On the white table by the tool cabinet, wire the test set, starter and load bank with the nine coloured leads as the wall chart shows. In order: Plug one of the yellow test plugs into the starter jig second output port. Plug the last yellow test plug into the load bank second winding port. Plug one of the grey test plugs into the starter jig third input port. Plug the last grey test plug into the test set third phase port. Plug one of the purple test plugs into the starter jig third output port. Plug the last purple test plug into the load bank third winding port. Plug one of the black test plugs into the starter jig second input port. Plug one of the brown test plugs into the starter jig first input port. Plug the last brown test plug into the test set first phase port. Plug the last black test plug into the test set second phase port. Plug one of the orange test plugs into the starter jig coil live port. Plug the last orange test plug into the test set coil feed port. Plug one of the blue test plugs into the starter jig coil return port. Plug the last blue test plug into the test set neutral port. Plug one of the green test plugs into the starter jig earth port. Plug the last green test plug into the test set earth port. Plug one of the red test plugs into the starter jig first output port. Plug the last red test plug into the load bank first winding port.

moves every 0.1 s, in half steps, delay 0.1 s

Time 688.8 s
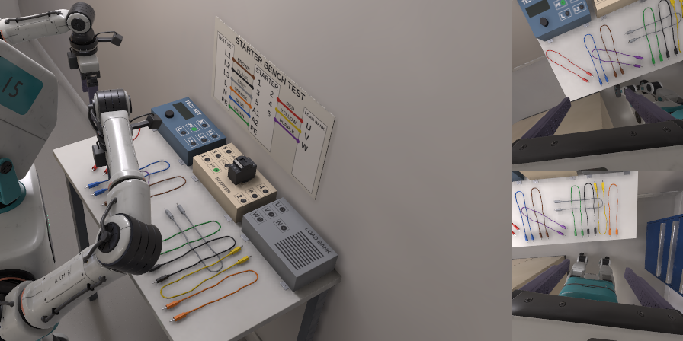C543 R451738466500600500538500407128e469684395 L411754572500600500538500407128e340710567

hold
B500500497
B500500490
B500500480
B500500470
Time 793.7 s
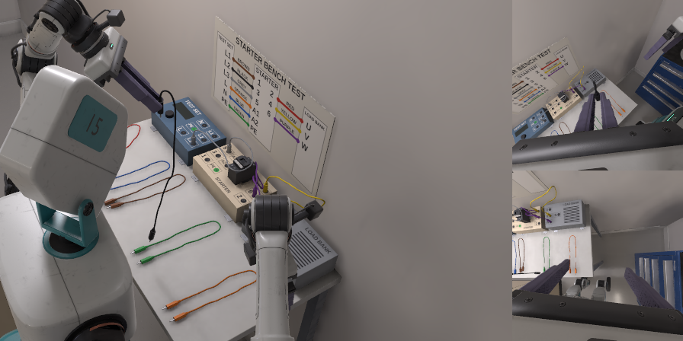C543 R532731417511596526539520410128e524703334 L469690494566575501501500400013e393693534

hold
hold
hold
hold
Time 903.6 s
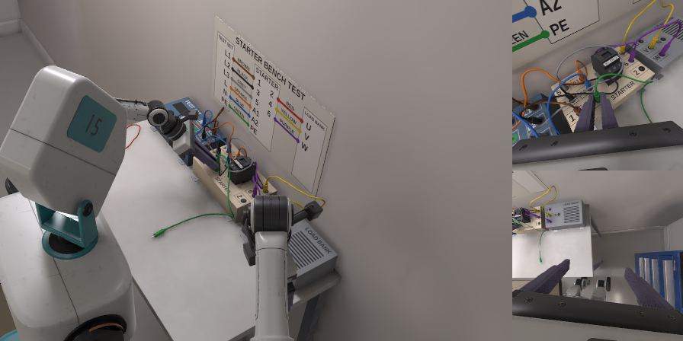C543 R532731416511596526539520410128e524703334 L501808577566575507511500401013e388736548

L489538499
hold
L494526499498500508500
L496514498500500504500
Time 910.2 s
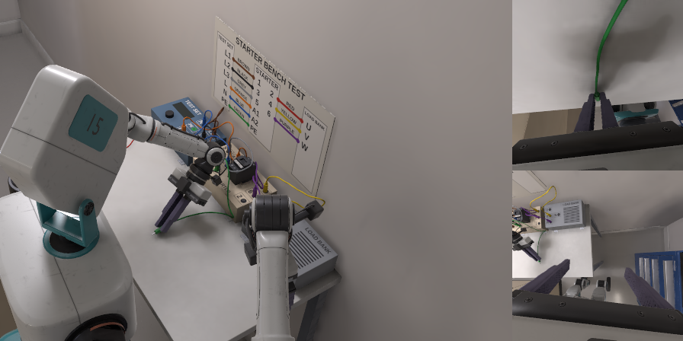C543 R532731417510596526539520410128e524703334 L463824524450570449571500430013e432742542

L504452576522484479500
L503456587523486480500
L503458591525486481500e449462508
L505458592528484480500
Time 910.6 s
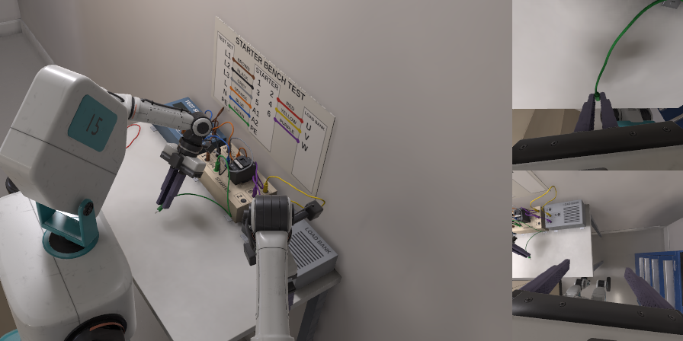C543 R532731417510596526539520410128e524703334 L463813539467584457578500438013e418733547

L503460591527484482500
L503460591527486482500
L503460591529486483500
L504462589530484484500
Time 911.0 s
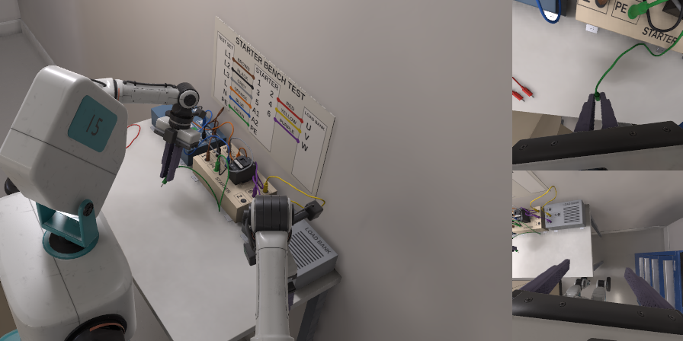C543 R532731417510596526539520410128e524704334 L464804559483595472585499447013e408727548

L504462589530484486500e472480497
L504462589530486486500
L507462589531486487500
L507464589531484487500
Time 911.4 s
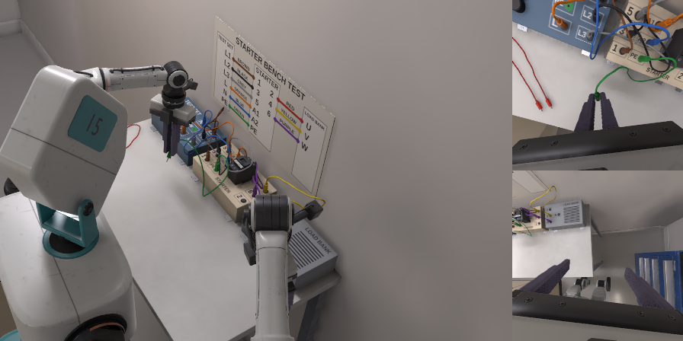C543 R532731417511596526539520410128e524703334 L465796579497600493590500457013e402723547

L508466587530484488500
L512468587530484488500
L517470587532484489500
L522474585533486492500e517488497
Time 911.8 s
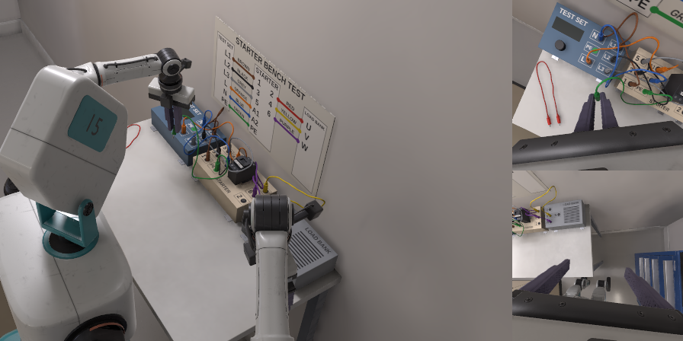C543 R532731417511596526539520410128e524703334 L467788600506598518595500470013e400722547

L529482584533486492500e526490497
L535488582533484492500e535496497
L538502580533484492500e546502498
L542520573532486494500e548514497
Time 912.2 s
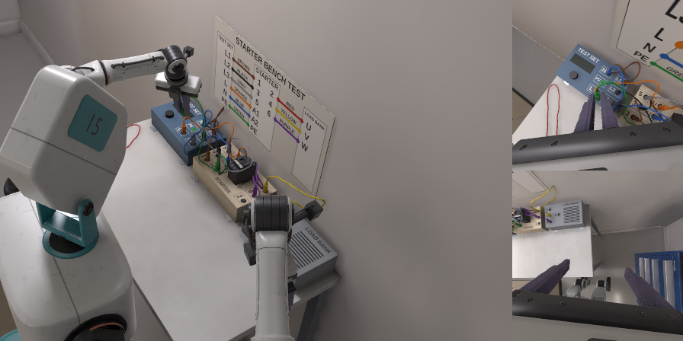C543 R532731416511596526539520410128e524703334 L473784616508592539598500480013e406721547

L530550547531486496500e528534503
L517572520529486497500
L507572504524490497500
L504558497514494498500
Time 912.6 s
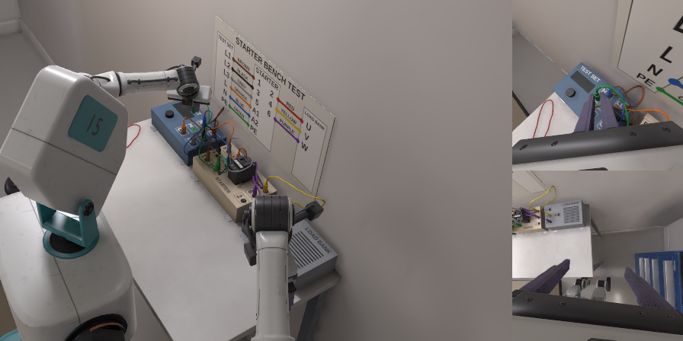C543 R532731417510596526539520410128e524704334 L479793627505580560600500491013e413726547

L499542497507496499500e501526503
L499530497e499522502
L496520498e497512501
L499510497500500500500
